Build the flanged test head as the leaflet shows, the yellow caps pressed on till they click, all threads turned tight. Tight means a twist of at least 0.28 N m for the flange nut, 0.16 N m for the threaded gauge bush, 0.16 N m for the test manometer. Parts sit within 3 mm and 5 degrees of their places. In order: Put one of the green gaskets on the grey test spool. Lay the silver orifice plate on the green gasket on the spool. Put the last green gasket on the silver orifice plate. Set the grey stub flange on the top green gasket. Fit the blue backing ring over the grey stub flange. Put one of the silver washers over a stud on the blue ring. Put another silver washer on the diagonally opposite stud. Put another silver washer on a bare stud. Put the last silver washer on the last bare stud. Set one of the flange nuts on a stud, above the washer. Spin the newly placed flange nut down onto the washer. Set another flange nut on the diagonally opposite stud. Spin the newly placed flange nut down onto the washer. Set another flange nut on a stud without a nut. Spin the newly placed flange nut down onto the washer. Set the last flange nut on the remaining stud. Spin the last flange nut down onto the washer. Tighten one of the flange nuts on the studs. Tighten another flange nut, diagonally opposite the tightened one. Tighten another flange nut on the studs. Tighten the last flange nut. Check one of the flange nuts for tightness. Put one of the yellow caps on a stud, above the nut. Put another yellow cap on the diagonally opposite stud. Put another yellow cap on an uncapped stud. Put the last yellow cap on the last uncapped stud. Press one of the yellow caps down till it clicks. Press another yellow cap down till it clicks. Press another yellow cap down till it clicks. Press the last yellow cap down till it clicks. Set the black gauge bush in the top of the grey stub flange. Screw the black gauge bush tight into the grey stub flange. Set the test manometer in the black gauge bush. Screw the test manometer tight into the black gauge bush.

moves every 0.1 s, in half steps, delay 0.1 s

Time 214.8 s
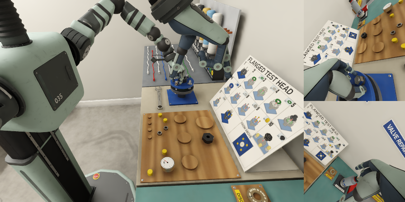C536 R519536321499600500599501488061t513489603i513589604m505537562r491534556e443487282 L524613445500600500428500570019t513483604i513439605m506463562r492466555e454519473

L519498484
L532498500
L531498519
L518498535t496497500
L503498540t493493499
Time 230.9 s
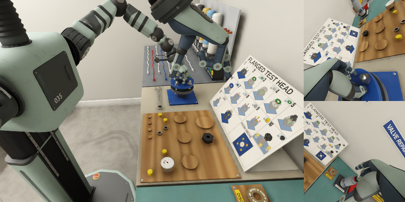C536 R520536321499600500599501488061t513489603i513589604m505537562r491534556e443487282 L529615450500600500428500569018t512482605i513439605m505463562r492466555e456523473

hold
hold
hold
hold
L498478499
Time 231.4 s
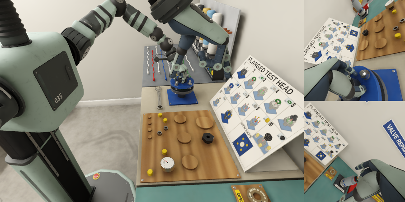C536 R519536321499600500599501488061t513489603i513589604m505537562r491534556e443487282 L529614450500600500428500570018t513482605i513439605m505463562r492466555e456523473

L496456494500498500500t500502500i500499500
L487442473500492500500i500498500
L475446449500484500500
L467472422500480500500
L461502405502476501500t500501500e500488494
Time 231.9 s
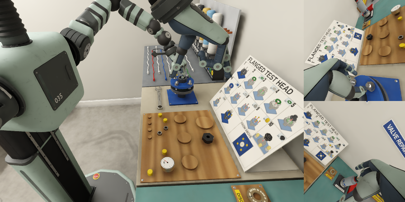C536 R519536321499600500599501488061t513489603i513589604m505537562r491534556e443487282 L525604440500600499422501562020t512483605i513437605m505463563r492466555e450515473

L461524398500476500500
L461532398500476500500
L460538400500476500500
L461542403500476500500
L462546405500476500500
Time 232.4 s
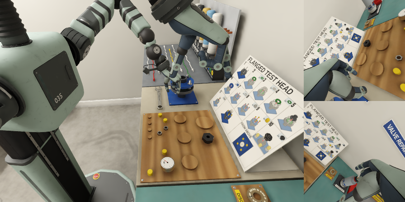C536 R519536321499600500599501488061t513489603i513589604m505537562r491534556e443487282 L515613414500600500410500543021t512484605i513437605m505463563r492466555e462514464

L462548407500474500500
L464552412498476499500
L469554421498478499500
L476546441498482499500
L484534464498488499500
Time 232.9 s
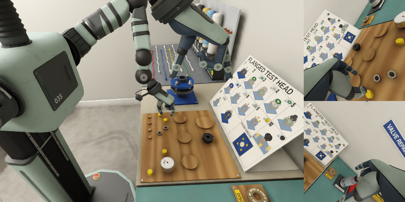C536 R520536320499600500599501488061t513489603i513589604m505537562r491534556e443487282 L508626393500600500403500524021t512484605i513437605m505463563r492466555e484518437

L491518486500494500500
hold
hold
hold
hold
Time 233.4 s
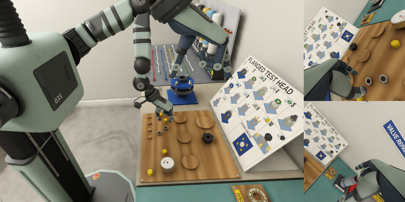C536 R519536321499600500599501488061t513489603i513589604m505537562r491534556e443487282 L507629391500600500402500522021t512484605i513437605m505463563r492466555e487520432

hold
L501516496
L503534493500502500500
L502540494e514542497
L501534496e511540504
L498530499e509532499
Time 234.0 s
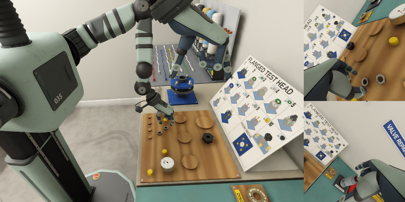C536 R519536320499600500599501488061t513489603i513589604m505537562r491534556e443487282 L508636390500600500403500522021t512484605i513437605m505463563r492466555e489528432

L496526499
L498516499
hold
hold
Lt500498500i500502500
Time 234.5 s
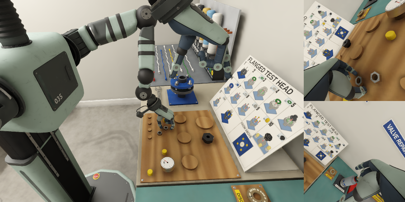C536 R519536320499600500599501488061t513489603i513589604m505537562r491534556e443487282 L508640390500600500403500522021t512484605i513438605m505463563r492466555e490531431

Lt500494500i500505500
hold
Lt500495500i500505500
Lt500495500i500506500
Lt500495500i500506500
Li500506500
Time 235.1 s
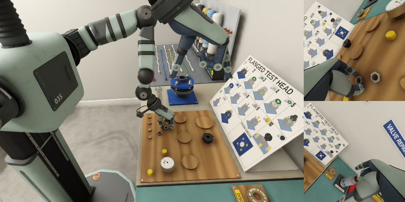C536 R519536320499600500599501488061t513489603i513589604m505537562r491534556e443487282 L508640390500600500403500522010t513476605i513444606m505463562r492466555e490531431

Lt500495500i500507500
Lt500499500
Lt501495498i501507498m500500499
Lt501489496i502512495m501500497r500500498
Lt502484494i503515494
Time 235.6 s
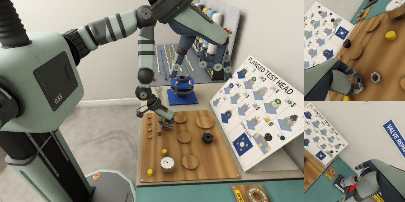C536 R519536320499600500599501488061t513489603i513589604m505537562r491534556e443487282 L508640390500600500403500522007t513475605i513447606m505463562r492466555e490531431

Li502514495m500500497r500500497
Lt501485495m500500497
Lt501486496r500500498
Lm500500497r500500498
hold
Lm500500497r500500498
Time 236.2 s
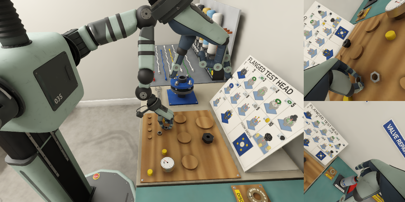C536 R519536320499600500599501488061t513489603i513589604m505537562r491534556e443487282 L508640390500600500403500522006t513474604i513447605m505463556r492466551e490531431

L498496499
L498490499m500500498r500500498
L498476499500498500500
L499464502500494500500m500499498r500499498
L500454506500482500500
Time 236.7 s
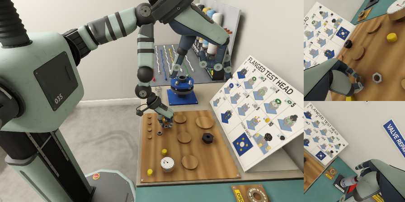C536 R519536321499600500599501488061t513489603i513589604m505537562r491534556e443487282 L508636390500600500402500521006t513474604i513447605m506463554r492466549e489527431

L500446511500470500500
L504442521501464498500
L507444531501462498500r500499499
L508450540500462500500
L510456545500462500500
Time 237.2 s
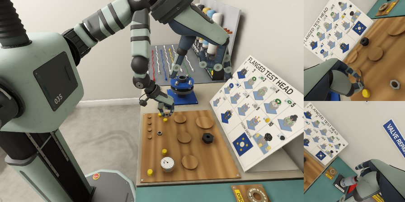C536 R519536320499600500599501488061t513489603i513589604m505537562r491534556e443487282 L509622396500600500401500490006t513474604i513447605m506462553r492464547e486514425

L510462549500462500500
L510464551502464501500e483476515
L512466552502464501500
L513470553500462500500
L513472555500462500500
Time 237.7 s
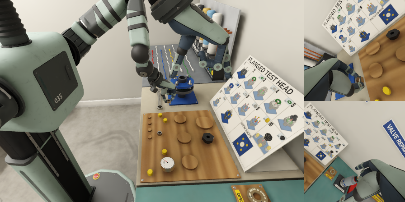C536 R519536320499600500599501488061t513489603i513589604m505537562r491534556e443487282 L513612410500600500410500456006t513474604i513447605m506462553r492464547e481507429

L512474556501464498500
L514476557501462498500
L514480557500462500500
L513482559500464500500
L513484559502464501500
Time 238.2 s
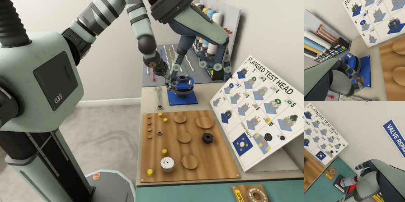C536 R519536320499600500599501488061t513489603i513589604m505537562r491534556e443487282 L516607426500600499430500428006t513474604i513447605m506462553r492464547e476504435

L515484560502462501500e496506520
L513486559500462500500
L512488561500464500500
L514490562501464498500
L515492560501464498500
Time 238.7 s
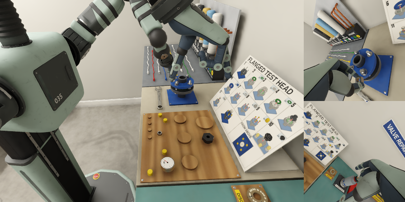C536 R519536321499600500599501488061t513489603i513589604m505537562r491534556e443487282 L520604442500600500459500409006t513474604i513447605m506462553r492464547e475505440

L515496560500462500500
L515498560500462500500
L513502559502464501500
L513508555502466501500
L510512549501468498500
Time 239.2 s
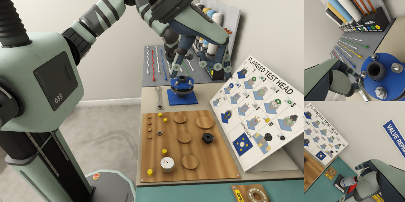C536 R519536321499600500599501488061t513489603i513589604m505537562r491534556e443487282 L524604458500600500492500400006t513474604i513447605m506462553r492464547e478510442

L508516533501474498500
L503516519500482500500
L500510506500492500500
hold
hold
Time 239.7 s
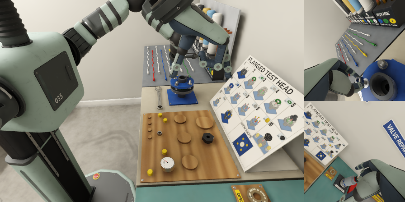C536 R519536321499600500599501488061t513489603i513589604m505537562r491534556e443487282 L526608464500600500506500400006t513474604i513447605m506462553r492464547e481515441

hold
hold
hold
L496502499
L494506498
L494506500
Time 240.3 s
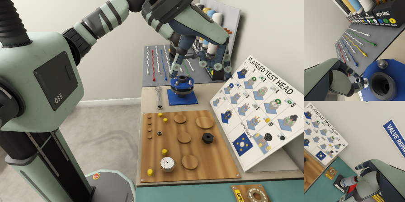C536 R519536321499600500599501488061t513489603i513589604m505537562r491534556e443487282 L525609464500600500506500400006t513474604i513447605m506462553r492464547e481515442

hold
L496500500
L496500500
L496500500
L496500500
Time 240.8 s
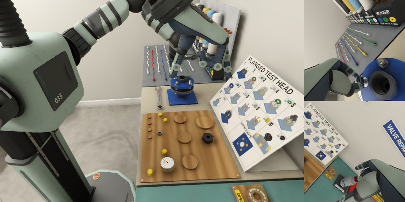C536 R519536321499600500599501488061t513489603i513589604m505537562r491534556e443487282 L525609464500600500506500400006t513474604i513447605m506462553r492464547e481515442

L496500500
hold
L498500499t500485495
L498500499
L496500499
L496502499
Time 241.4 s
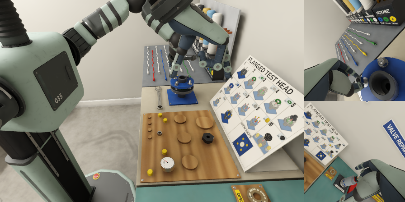C536 R519536321499600500599501488061t513489603i513589604m505537562r491534556e443487282 L525610464500600500506500400006t512473604i513447605m506462553r492464547e481516442

hold
L498502499
hold
hold
hold
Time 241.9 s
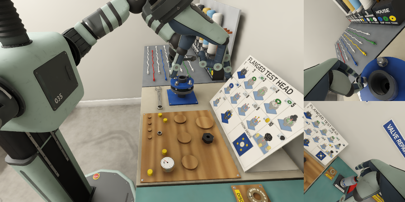C536 R519536321499600500599501488061t513489603i513589604m505537562r491534556e443487282 L525611464500600500506500400006t511473604i513447605m506462553r492464547e481516442

L497502497
L497506497
L498508499
L498508499500506500500t503486495
L496504499500546500500
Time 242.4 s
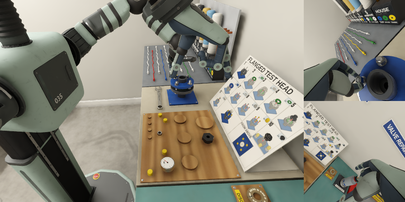C536 R519536321499600500599501488061t513489603i513589604m505537562r491534556e443487282 L525613464500600500506500400006t511473604i513447605m506462553r492464547e482517442

L496500500500588500500
L496500500498606499500e434474579
L496500500498604499500t501489497i502511497
L496500499501568498500t500496499i501504499
Lt499500500i500499500
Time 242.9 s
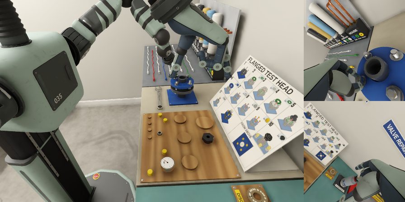C536 R519536321499600500599501488061t513489603i513589604m505537562r491534556e443487282 L525613464500600499435500424006t514473604i513447605m506462553r492464547e466511459

Lt499501500
L499500497500500500500
Lt499501500i500500499
Lt499503500i500498500
Lt499507500i500494500m500500502r500501502
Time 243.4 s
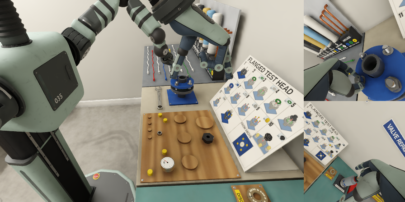C536 R520536321499600500599501488061t513489603i513589604m505537562r491534556e443487282 L525613464500600500431500428009t513475604i513445605m506462553r492464547e466512459

Lt499507500i500494500m500500505r500501504
Lt500505500i500496500r500502506
Lt500502500i500499500m500500505r500502505
Lm500501504r500501505
L499498497m500501504
